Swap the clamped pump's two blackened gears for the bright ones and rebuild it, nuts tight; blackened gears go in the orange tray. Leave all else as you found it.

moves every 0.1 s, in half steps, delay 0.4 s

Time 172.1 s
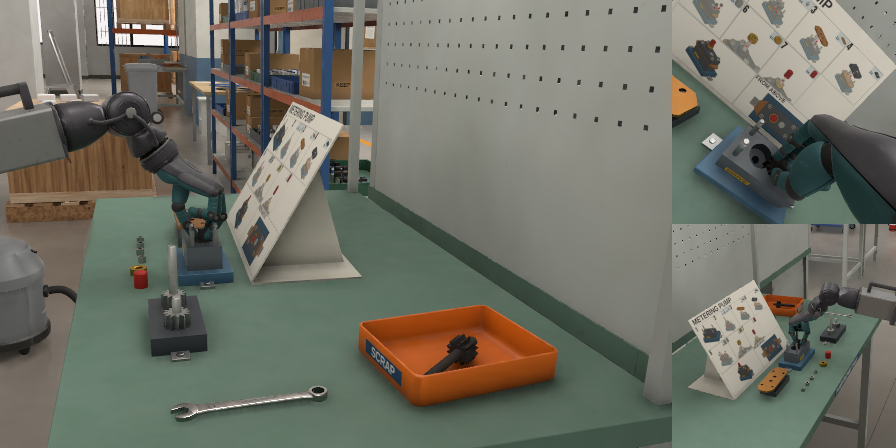C515 R444583518501600500596499529008t515537622i523559622m507559623r491531578l482532570e396539494

Ri500501501
Rt500504498i500505501m500497499
Rt501509497i500502500m500495498r500499497l501500498
Rt501511496i499499500m499494498r500499496l502499496
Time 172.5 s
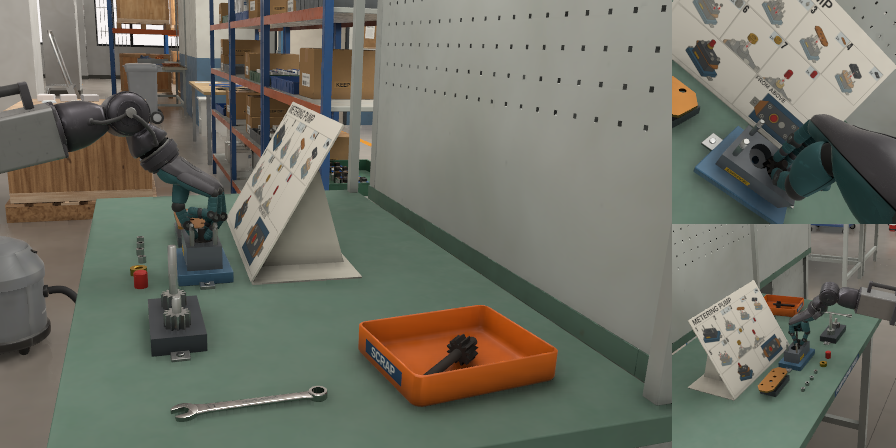C515 R444583518501600500596499529007t515537622i523558622m507559623r491531578l482532570e397539494

Rt500506498i499500500m499496499r500499496
Rt500503499i500501500r500499496l501499496
Rt500504499r500499496l501499496
Rt500506498i500499499r500499496
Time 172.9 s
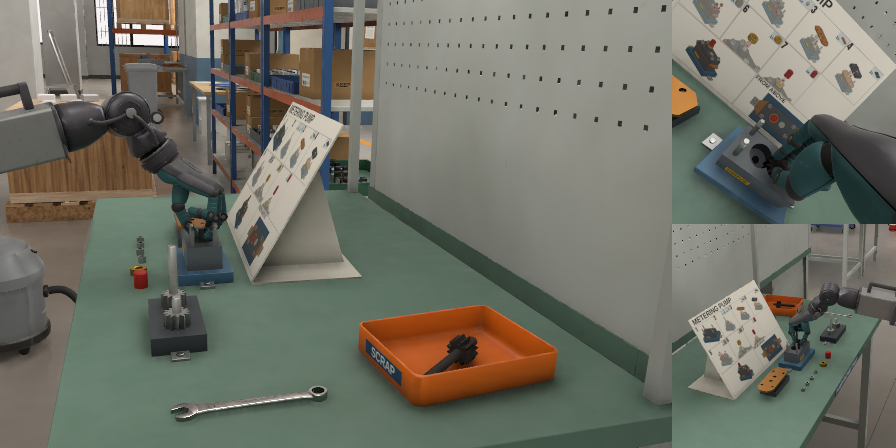C515 R444583518501600500596499529007t515538621i524560622m507559623r492531577l482532569e396539494

Rt500504499i500501500m500498499r500499496l501500497
Ri500501500r500500496
R502498499t499504499
R502494499t499503499
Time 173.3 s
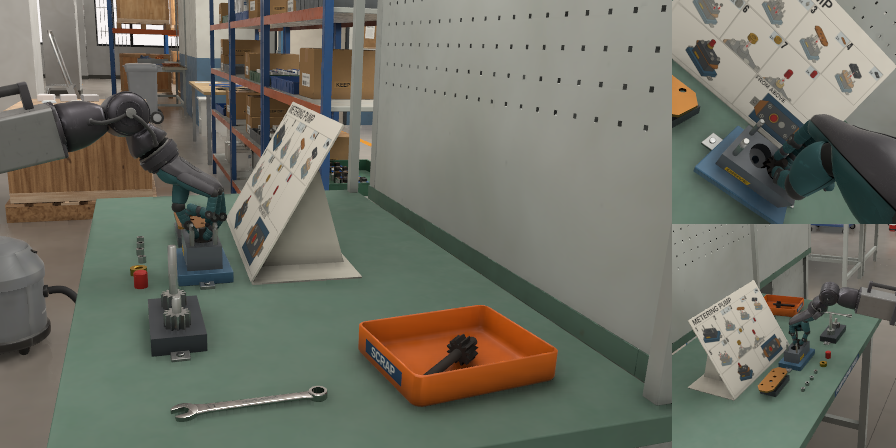C515 R444583518501600500596499529006t516539622i523561623m506558623r492529573l483530564e396539494

R502492499i500499500r500500498l500501501
R503490498t500504498m500497499
R502486499t500506498i500498500m500496499r500500497
R502486499t501507497l501500499
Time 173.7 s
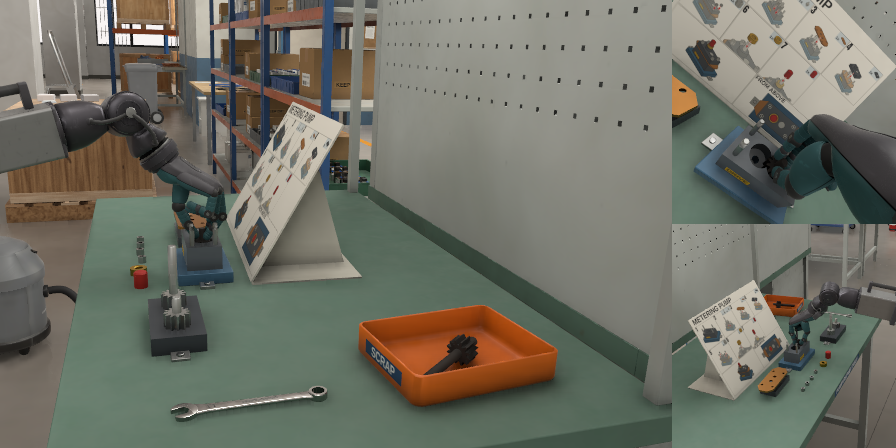C515 R444583518501600500596499529006t515539622i523562622m506558623r492529570l483530561e396539494

R502490499t501509497i500498500m500497499r500500496l501500498
Rt501510496i500497499m500496498r500500496l501500497
Rr500500496
Rt502504499i500501500m500499499l501500500
